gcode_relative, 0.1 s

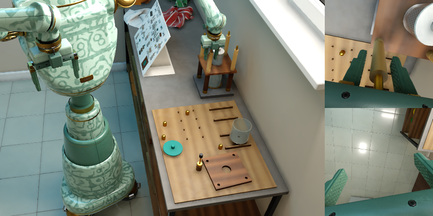R 430 -180 617, 1 0 -100, 0 100 0, 110. L 203 631 264, 0 0 -100, 37 93 0, 40. Base. Camera 1282 -358 1314, -59 39 -70, 53 85 3

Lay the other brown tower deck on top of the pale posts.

T2 G91 G1 X-0.4 Y-0.5 Z5.5
